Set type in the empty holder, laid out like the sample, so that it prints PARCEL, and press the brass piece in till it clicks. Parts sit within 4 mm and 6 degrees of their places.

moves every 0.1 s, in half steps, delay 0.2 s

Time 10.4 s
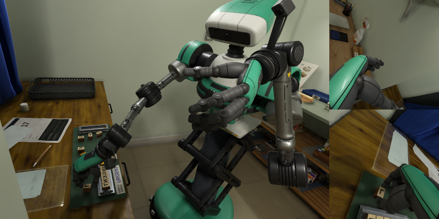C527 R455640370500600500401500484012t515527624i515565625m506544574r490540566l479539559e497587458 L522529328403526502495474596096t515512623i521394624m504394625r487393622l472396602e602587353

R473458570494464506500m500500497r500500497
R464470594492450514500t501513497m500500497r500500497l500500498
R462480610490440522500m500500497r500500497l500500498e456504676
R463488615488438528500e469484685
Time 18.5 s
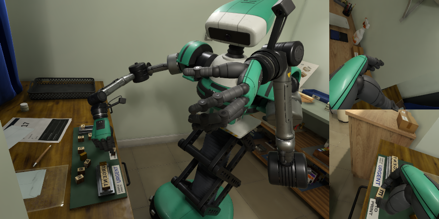C527 R465633413529596504511501401012t515526624i515562625m506544571r490540563l479539556e479578512 L522529328403526502495474596096t515512623i521394624m504394625r487393622l472396602e602587353

R467484545503574518500m500500497l500500498
R469490545504576521500m500500497r500501497l500501498
R468494544504576521500
R464492542505578519500m500500497l500501499
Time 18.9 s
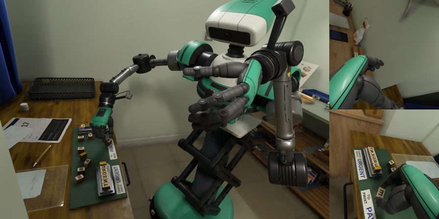C527 R458628422517598493463500407012t515526624i515562625m507544567r491540559l479539554e481569528 L522529328403526502495474597096t515512623i521394624m504394625r487393622l472396602e602587353

R461494542507580516500r499501499l500501499
R460496544507580511500
R459498546503580506500
R458500545500580500500m500501499r500501499l500501499
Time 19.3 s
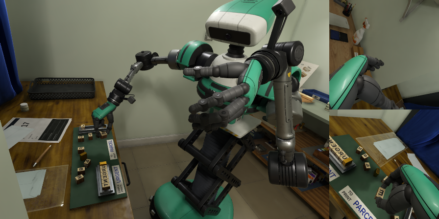C527 R451627430501600491424495435012t515526624i515562625m507544564r491541557l479540552e483568534 L522529328403526502495474597096t515512623i521394624m504394625r487393622l472396602e602587353

R458502548495580493500e491510479
R458504548490580490500e492506482
R458506548485578489500
R461506547481576489500
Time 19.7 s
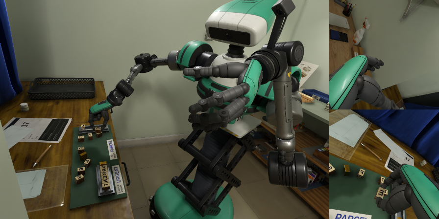C527 R443626439495600493401494487012t515526624i515562625m507545563r490542556l478542551e483570531 L522529328403526502495474596096t515512623i521394624m504394625r487393622l472396602e602587353

R464508546478576490500
R464510546477576491500
R464512546477574496500
R465514544480574498500
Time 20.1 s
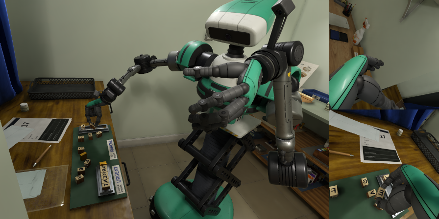C527 R433628450496598480413506548012t515526624i515562625m507545563r490542556l478542551e482572529 L522529328403526502495474597096t515512623i521394624m504394625r487393622l472396602e602587353

R469514542484570500500e497506489
R474514533488560500500
R481510524493542500500
R493506512497520501500
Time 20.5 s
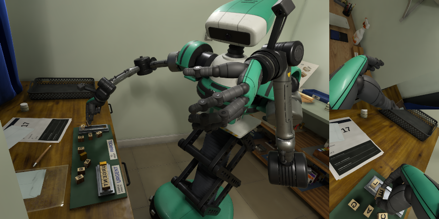C527 R425630459485594471449518584012t515526624i515562625m507545563r490542556l478542551e482574528 L522529328403526502495474597096t515512623i521394624m504394625r487393622l472396602e602587353

hold
hold
R500498500500500500500
hold
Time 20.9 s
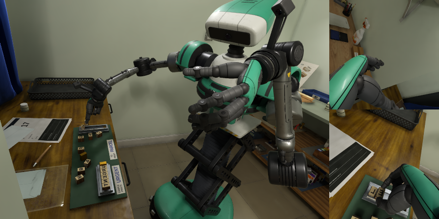C527 R423632462478593471466521592012t515526624i515562625m507545563r490542556l478542551e482575527 L522529328403526502495474596096t515512623i521394624m504394625r487393622l472396602e602587353

hold
R500498500
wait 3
R501512505496500500500
R501522510493500500500
R501524510
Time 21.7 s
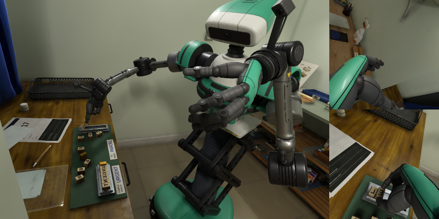C527 R422632462478593471466521592012t515526624i515562625m507545563r490542556l478542551e482575527 L522529328403526502495474596096t515512623i521394624m504394625r487393622l472396602e602587353

R500520504497500501500
R498512503
R498506503502500501500
R500502500511500504500
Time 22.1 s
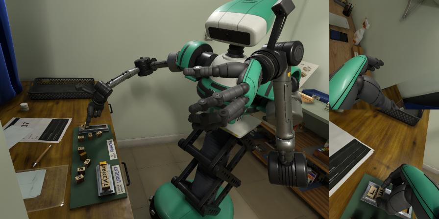C527 R423636464478592468466524591012t515526624i515562625m507545563r490542556l478542551e483575529 L522529328403526502495474597096t515512623i521394624m504394625r487393622l472396602e602587353

R503504495519500507500
R501506491524500510500
R498508487527500509500
R499508490521500508500
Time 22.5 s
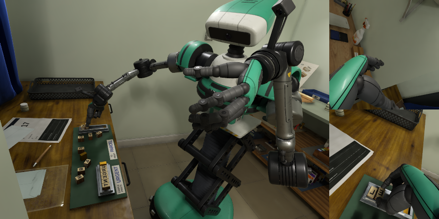C527 R423638463475594476466515593012t515526624i515562625m507545563r490542556l478542551e483577526 L522529328403526502495474596096t515512623i521394624m504394625r487393622l472396602e602587353

R499506495511500504500
R501504498505500503500
hold
hold
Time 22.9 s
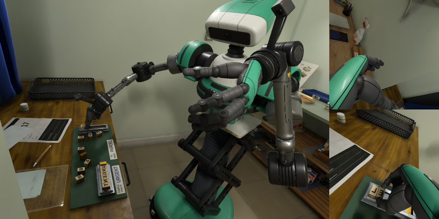C527 R422639462471595488465501594012t515526624i515562625m507545563r490542556l478542551e482580519 L522529328403526502495474596096t515512623i521394624m504394625r487393622l472396602e602587353

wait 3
R500500500
R500502500
hold
hold
R500498500t501511497i502490497
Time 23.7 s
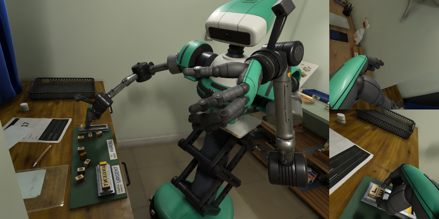C527 R422639462470595489465500594012t515526624i515562625m507545563r490542556l478542551e482580519 L522529328403526502495474597096t515512623i521394624m504394625r487393622l472396602e602587353

Rt500504499i500497499
R500496500t500499500i500501500
Rt500499500i500501500
Rt500498500i500501500
R502494501500498500500t500498500i500502500
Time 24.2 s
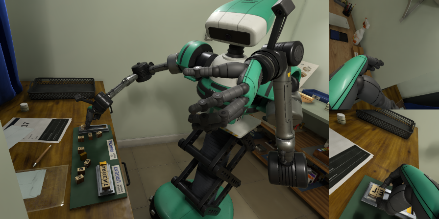C527 R422639462470595489465500594014t515526624i515563625m507545563r490542556l478542551e482580519 L522529328403526502495474596096t515512623i521394624m504394625r487393622l472396602e602587353

R502482501501494498500t500494500i500507500m500500502r500499501l500499501
R503472499504488498500t500493500i500509500r500497503
R509466496506470497500t500496500i500508500m500498507r500499506l501498505
R516466493512452495500m500498508r500499505l501499503
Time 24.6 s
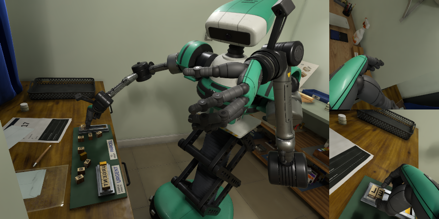C527 R422638462471595488464500593017t515523624i515565625m507545563r490542556l478542551e482580520 L522529328403526502495474596096t515512623i521394624m504394625r487393622l472396602e602587353

R521470491519438499500m500499507l501499506e504466544
R527478490522428506500m499500505r500500502e507464548
R529484489522424513500r500500502l500499504
R529488489520424517500r500500502
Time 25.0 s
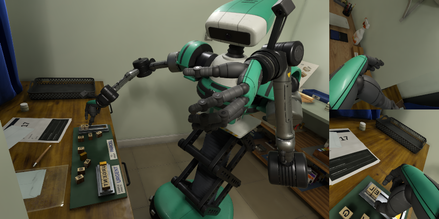C527 R425632461476596488441495581025t515518624i515574625m507543571r490540562l479540555e482574526 L522529328403526502495474597096t515512623i521394624m504394625r487393622l472396602e602587353

R529492489520424517500r500500502
R529496489520426514500r500500502
R528500488521426508500
R528504488527426502500
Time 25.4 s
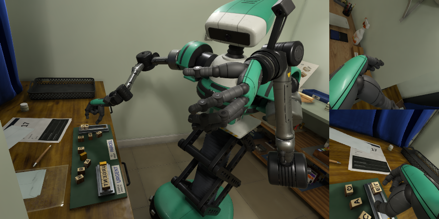C527 R431628459472595490407476529026t515518624i515575625m506543574r490540565l478539560e485568537 L522529328403526502495474596096t515512623i521394624m504394625r487393622l472396602e602587353

R526508487532428500500
R527510486535430500500
R526510487535430504500
R527510490531432511500
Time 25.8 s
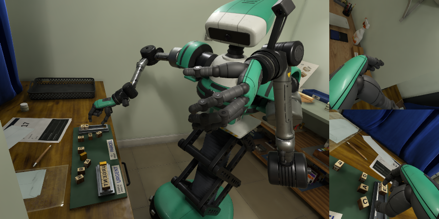C527 R437629456473596493406472479026t515518624i515575625m506543574r490540566l478539560e490561545 L522529328403526502495474597096t515512623i521394624m504394625r487393622l472396602e602587353

R526512492522440513500
R520510493514450513500
R512506495507470508500
hold
